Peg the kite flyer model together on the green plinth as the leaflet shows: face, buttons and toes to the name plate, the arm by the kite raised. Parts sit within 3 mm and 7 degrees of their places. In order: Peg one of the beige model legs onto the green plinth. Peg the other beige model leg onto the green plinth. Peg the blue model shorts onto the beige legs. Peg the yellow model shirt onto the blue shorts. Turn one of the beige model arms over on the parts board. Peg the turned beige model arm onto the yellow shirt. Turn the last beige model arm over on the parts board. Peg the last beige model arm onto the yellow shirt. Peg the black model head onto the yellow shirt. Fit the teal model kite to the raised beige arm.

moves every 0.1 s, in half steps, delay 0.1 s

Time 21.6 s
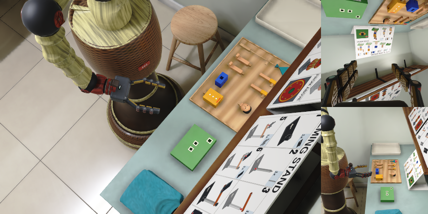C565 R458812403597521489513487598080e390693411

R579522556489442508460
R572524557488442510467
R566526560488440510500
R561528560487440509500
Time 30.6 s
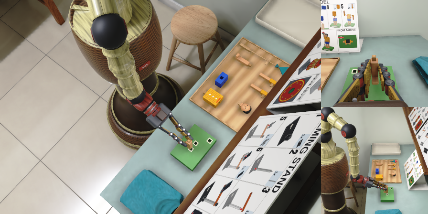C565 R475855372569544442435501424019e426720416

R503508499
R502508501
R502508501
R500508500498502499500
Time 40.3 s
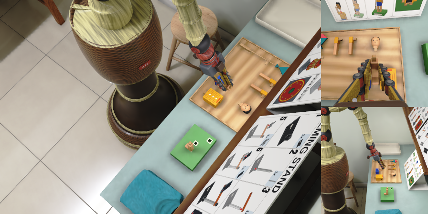C565 R518849429538590479438508422019e464686458

R467490459477502479500
R456488442469504473500
R444484425462508469500
R434482413459512470500
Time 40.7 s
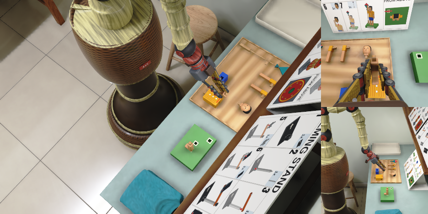C565 R511847418552577463438504422019e458692453

R431482407463512472500
R426482402469512477500
R426482402477506479500
R427484405483498480500
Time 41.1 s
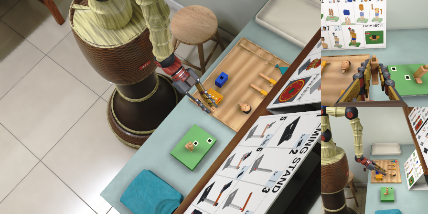C565 R497844399561555443433498426019e448702441

R434496417490494484500
R446512434493494487500
R462532456
R477550475497500496500
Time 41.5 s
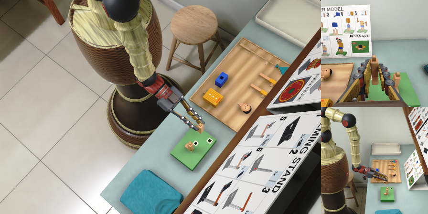C565 R485845383569544442436500423019e434711427

R488548487
R493538496
R496520498
hold
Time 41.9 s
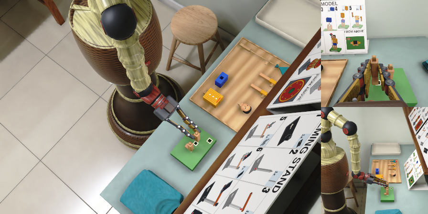C565 R483855380569543442435500424019e433721423

hold
hold
hold
hold
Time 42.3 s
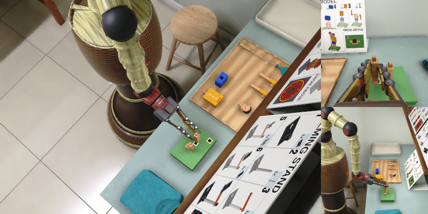C565 R483855380569543442435500424019e433721423

hold
R499496502
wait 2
R497498501
R496500498
R495502497
R491504495
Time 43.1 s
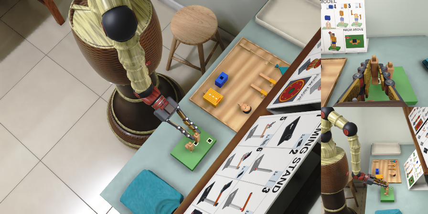C565 R483856379569543442435500424019e433721423

R491504495
R494506499
R497508501
R496508503
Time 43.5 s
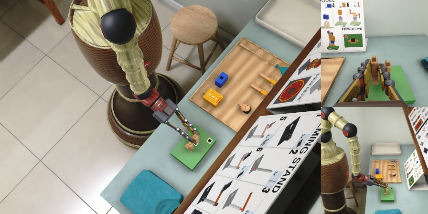C565 R482857379569543442435500424019e432723422

R499508502499500502500
R499508502
R499506502
R498504504
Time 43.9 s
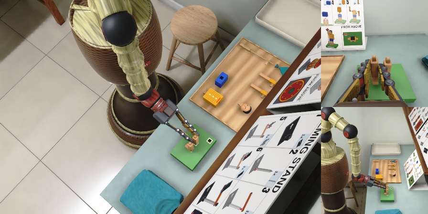C565 R482860378568544442435499424019e433725422

R499504502
R499504502499500502500
R499502502
R499500502
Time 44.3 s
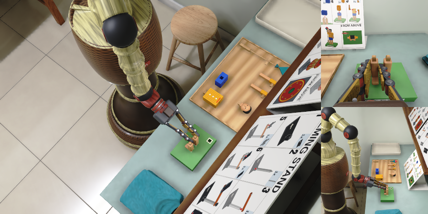C565 R482861379568544442435499424019e433726421

hold
hold
R499498502
hold
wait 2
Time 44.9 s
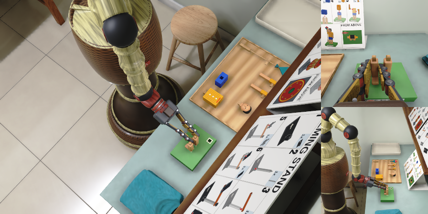C565 R482861379568544441435499424019e433726421

R499496502
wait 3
R499496502500500500510
R499496502500500500507
hold
hold
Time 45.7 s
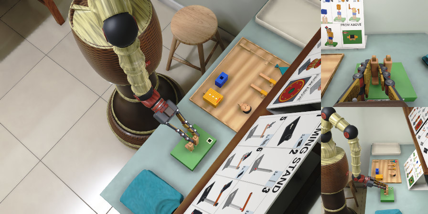C565 R482861379568544441435499424020e433726422

hold
hold
hold
R499500502
hold
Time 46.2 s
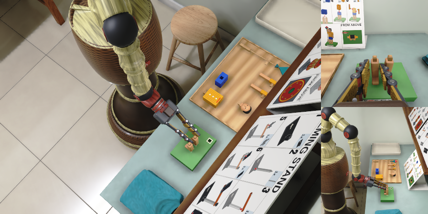C565 R482861379568544441435499424026e433726422

R500500504
R498496508
R488490514
R478482520
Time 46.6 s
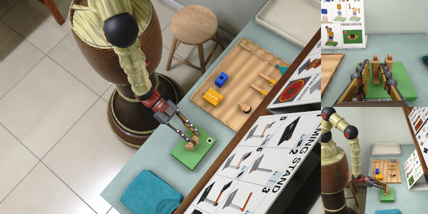C565 R482861380568544441435499424026e433725422

R468474528
R461468532
R466452536
R477440540500500500540
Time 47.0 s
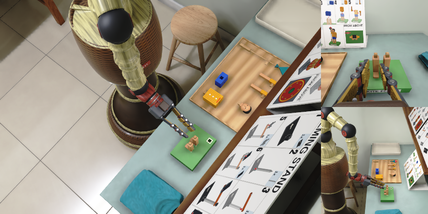C565 R475856386568544441435499424026e428719424

R509448561506500505540
R542470584512500513540
R565490598514500516540
R571498599514500516540
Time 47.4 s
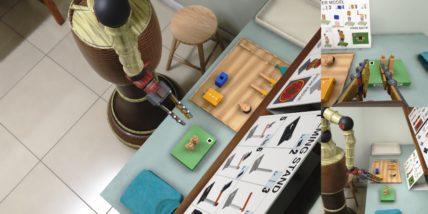C565 R478847399565552444435499424028e439706435

R569502598515500514540
R566502596515498514537
R566500596515498514500
R567500597515498514500
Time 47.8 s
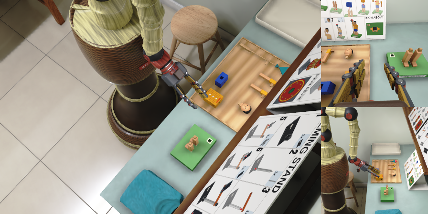C565 R493848419558564450435499424060e457698454

R570500601517500515500
R568502600516500517500
R566504596517498515500
R560510589515498514500
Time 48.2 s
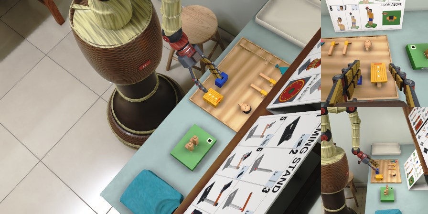C565 R507849440549576457435499424075e468692473

R545524566512498511500
R527540540508498506500
R512542517
R502534505
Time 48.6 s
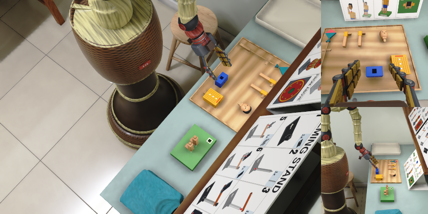C565 R516856452544582462435500424075e476696480

R498516499503500499500
R496504500
hold
hold
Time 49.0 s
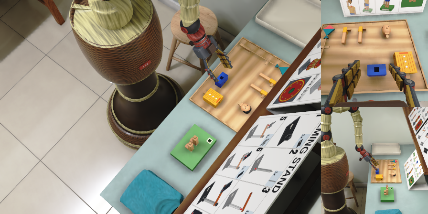C565 R516860452544582463435501424075e477698479

R498496499
hold
hold
R496496498
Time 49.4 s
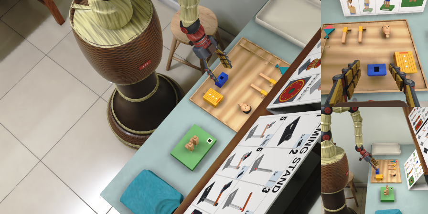C565 R516860452544582463435501424075e476698479

hold
hold
hold
R496504498
R495512497498498499500
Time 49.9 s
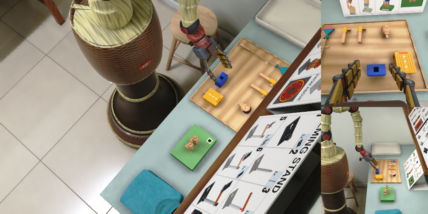C565 R516860452544582463435501424075e477699479

R493524496
R495532497
R496536498
R498536499500500500500
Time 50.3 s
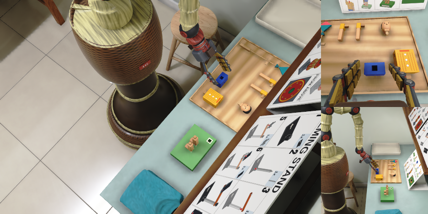C565 R515867451544582463436500424075e479706478

R497526501
R497516501500500500474
R497504501
R496500500
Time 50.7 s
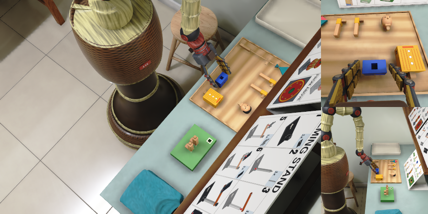C565 R515872451544582463435500424074e481710477

R497498501
hold
hold
hold
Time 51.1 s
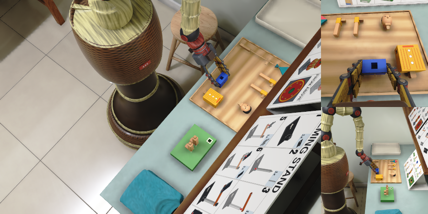C565 R515872451544582463435500424057e481710477

hold
hold
R497498501500500500490
hold
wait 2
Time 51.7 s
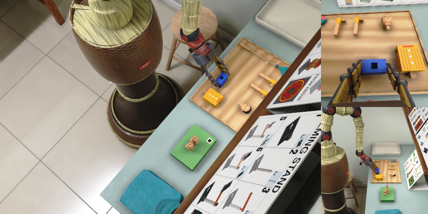C565 R515872451544582463435500424056e481710477

hold
hold
hold
R497488501
R496474503
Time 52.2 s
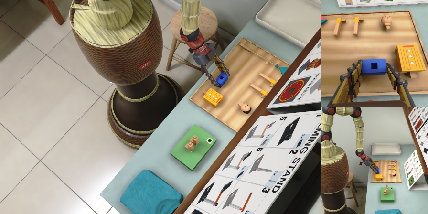C565 R515872451544582463435500424056e481710477

R497450501
R497428496
R489410478
R479406458
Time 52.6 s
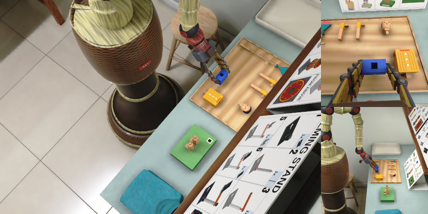C565 R515861451544582463436500423056e475697477

R466422429
R459446405
R452462392
R451466390
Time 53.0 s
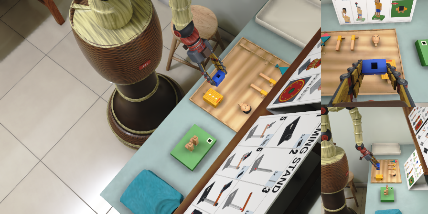C565 R508847436544582464436501423056e462686464

R447468392
R447468392
R450466391497502501500
R451466390
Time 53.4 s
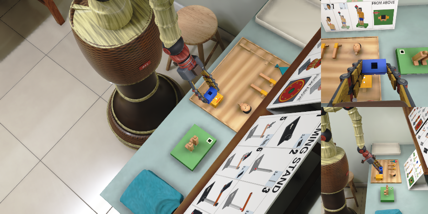C565 R498841413545582464436501423056e449681451

R450468391
R449468393
R451468394
R451474399497502501500
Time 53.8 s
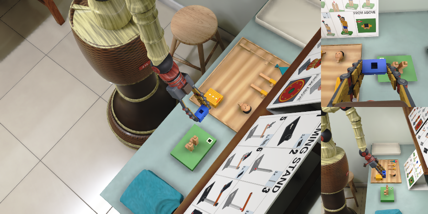C565 R488835391545582464436501423056e439677440

R459490414
R468512434
R482536464
R493548487
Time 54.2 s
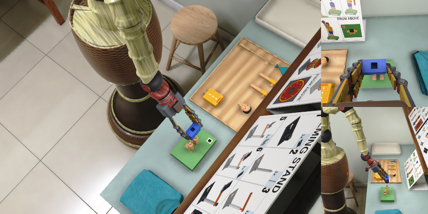C565 R481835374544582463435501424056e435681430

R499544502
R500528504
R500512504
hold
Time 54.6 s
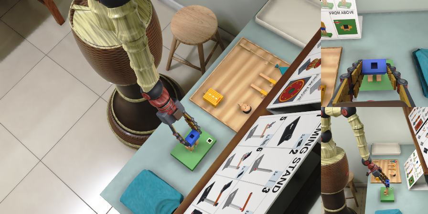C565 R481844373544582463435500424056e437687427

hold
hold
R499500502
R498504504502500501500
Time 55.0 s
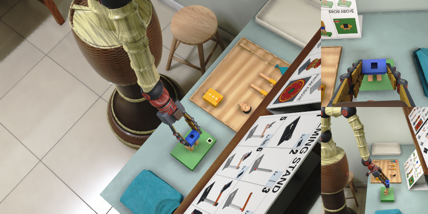C565 R481844373544582463435500424056e437687427

R497508505503502499500
R498508504
R496508503500500500500
R497506501
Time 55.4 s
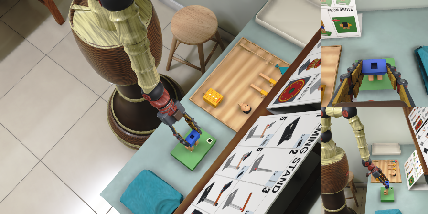C565 R481846374544582463435501424056e437689426

R499506502
R499506502
R499504502
R497502501
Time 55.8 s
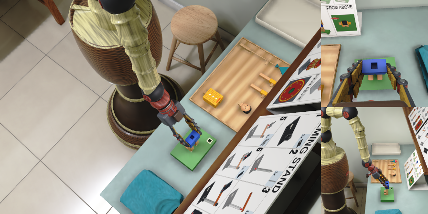C565 R481848374544582463435501424056e438690425

R497502501
R499502502
R499500502
hold
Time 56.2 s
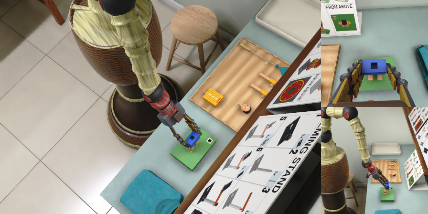C565 R481849374544582463435501424056e438691425

hold
R499500502500500500512
hold
hold
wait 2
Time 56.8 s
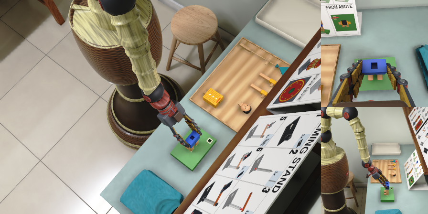C565 R481849374544582463435501424060e438691425

hold
hold
hold
R495492504
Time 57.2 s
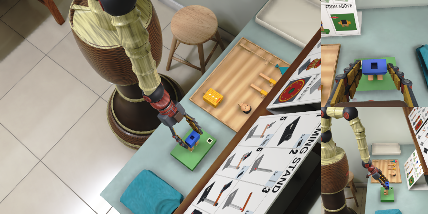C565 R481849374544582463435501424068e438691425

R492484507
R486472511
R478460516
R476448521
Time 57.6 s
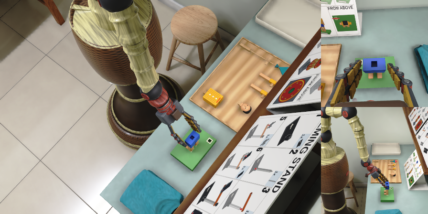C565 R478845376544582463435501424068e436687427

R477438520
R490440529502502505514
R511450548504504513500
R535476567511504522500
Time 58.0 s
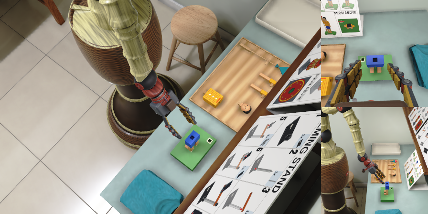C565 R476833382540584463434499425068e434675438

R554510584521502529500
R561530583526500533500
R559534575527500536500
R549532567527502536500
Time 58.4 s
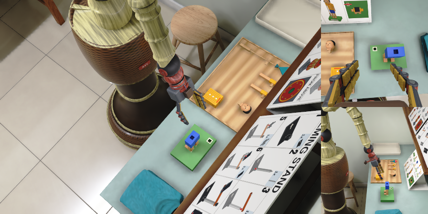C565 R488837398519596477434495425082e446675446

R541528566526504538500
R538528562533502537500
R536526561544498533500
R538526562549498532500
